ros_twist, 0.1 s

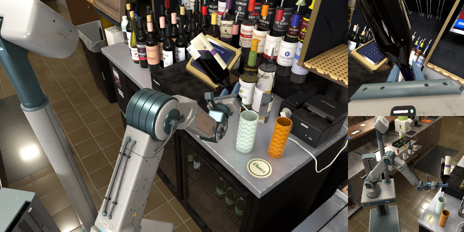R 324 650 266, 28 94 17, 81 -33 49, 33. Camera 294 -211 839, -18 75 -64, 98 19 -5

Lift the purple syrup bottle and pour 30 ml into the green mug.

twist: {linear: {x: 0.000, y: 0.000, z: 0.000}, angular: {x: 0.00, y: 0.00, z: 0.00}}
gripper: {position: 0.027}
